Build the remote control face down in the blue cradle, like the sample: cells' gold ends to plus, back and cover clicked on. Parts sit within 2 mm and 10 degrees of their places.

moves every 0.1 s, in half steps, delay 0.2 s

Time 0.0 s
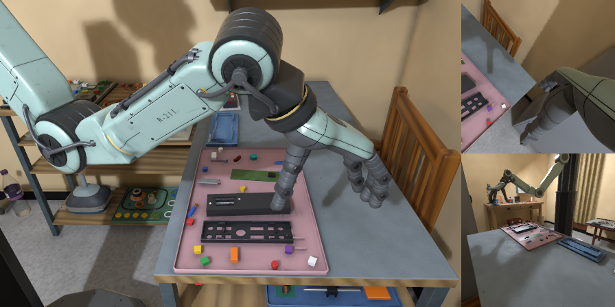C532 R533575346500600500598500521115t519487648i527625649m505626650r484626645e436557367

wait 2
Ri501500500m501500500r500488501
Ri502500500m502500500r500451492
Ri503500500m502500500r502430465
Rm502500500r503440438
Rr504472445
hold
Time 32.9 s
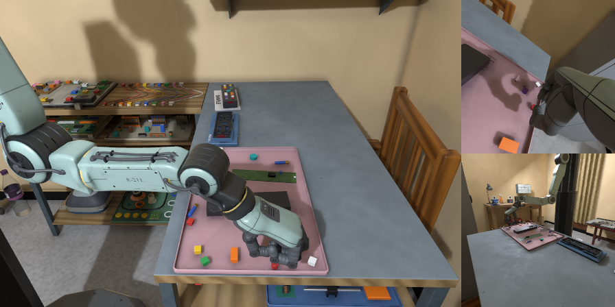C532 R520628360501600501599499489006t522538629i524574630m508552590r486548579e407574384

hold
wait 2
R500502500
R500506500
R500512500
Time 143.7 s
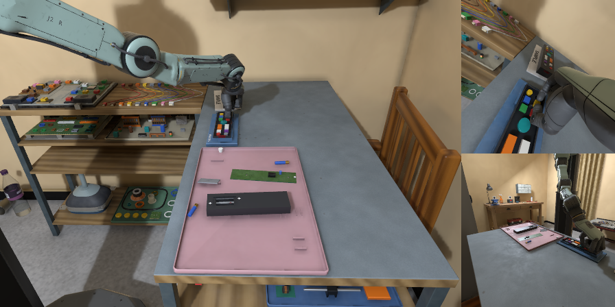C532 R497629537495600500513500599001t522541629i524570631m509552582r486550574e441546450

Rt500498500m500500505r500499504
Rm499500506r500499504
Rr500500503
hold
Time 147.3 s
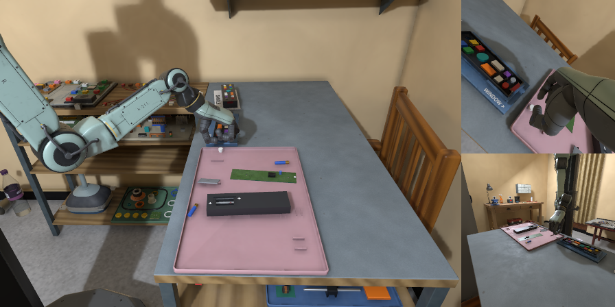C532 R490627479502600500599498515006t522538629i524575631m508552589r486548580e399587411

R500520500
R500518500
R500512500
R500508500
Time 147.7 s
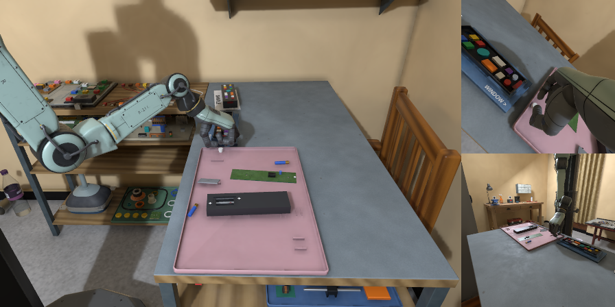C532 R490631479502600500599498515006t522538629i524575631m508552589r486548580e399587411

R500506500
R500506500t500502500i500498500
Rt500505500i500495500
Ri500495500
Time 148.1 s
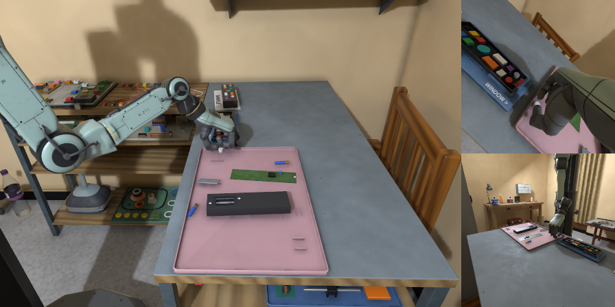C532 R491633479502600500599498515006t522538629i524575631m508552589r486548580e398587411

Rt500504500i500495500
Rt500498499i500499499
Rt500500498i500498498m500500499r500500498
R500500500m500500497r500500496
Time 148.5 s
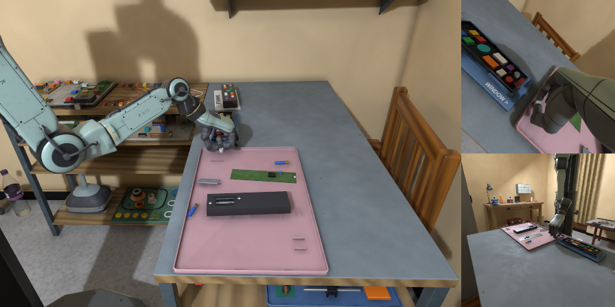C532 R491633479502600500599498515000t522542629i524570631m508552589r486548580e398587410

R500490500t500502499i500498499m500500496
R500480500m500500496r500500497
R500472506500498500500m500500497r500501497
R501464516498496501500m500501498
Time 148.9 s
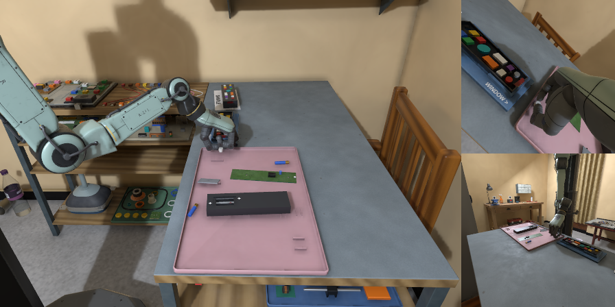C532 R491633479502600500599498515001t522541628i524570630m508552586r486549576e398587411

R507456544498490501500
R509454575500482500500
R512470602500476500500
R513490618500472500500
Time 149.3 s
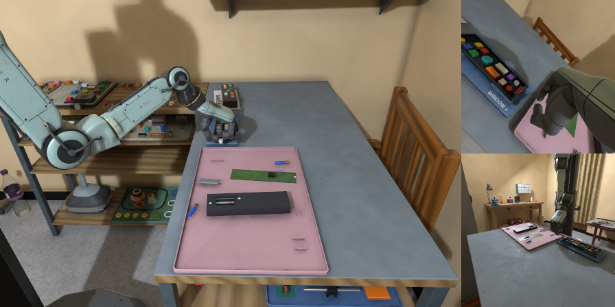C532 R491625483502600500598498519001t522541628i524570630m508553583r486550573e401586414

R515498624500470500500
R513500624502470499500
R514500620502472499500
R512500614503474501500
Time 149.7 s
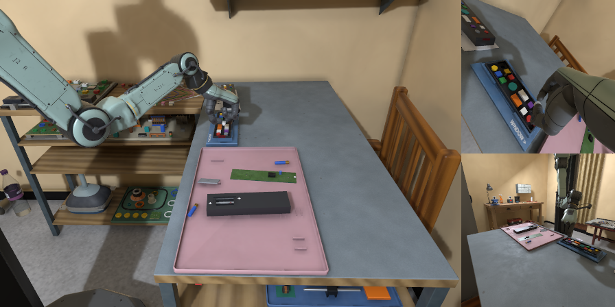C532 R494621508501600499592499538001t522541628i524570630m508553583r486550573e411579429

R512508597504478501500
R508520580504480499500
R506528561502484499500
R504526537502492499500
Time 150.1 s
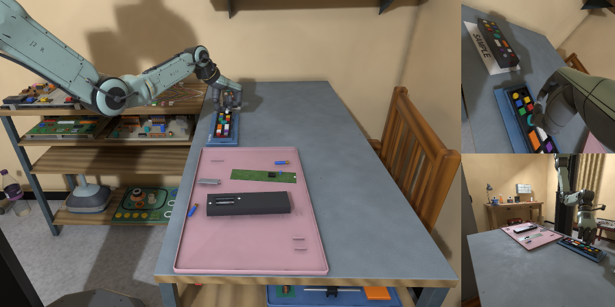C532 R496622533501600500583500556001t522541628i524570630m508553583r486550573e420566444

R503522516504496499500
R501512504
hold
hold
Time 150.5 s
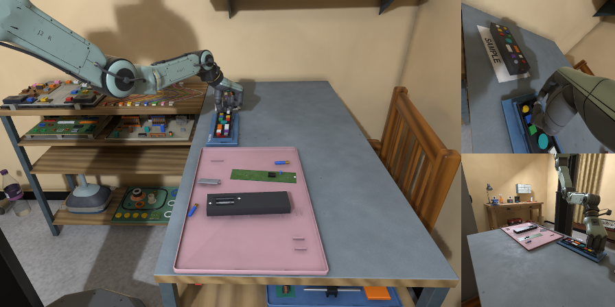C532 R497627542501600500578499562001t522541628i524570630m508553583r486550573e424559451

R500502500
hold
hold
hold
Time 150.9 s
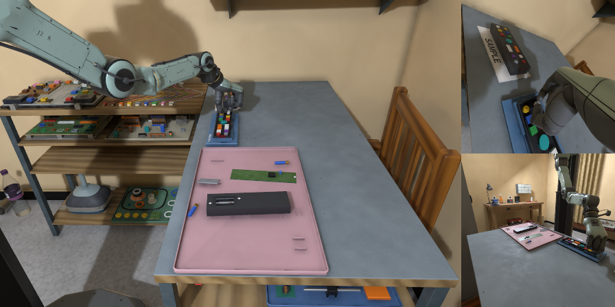C532 R497628542501600501578498562001t522541628i524570630m508553583r486550573e424559451

R499500498
R497504499
R498506501
R500508500
R500506500
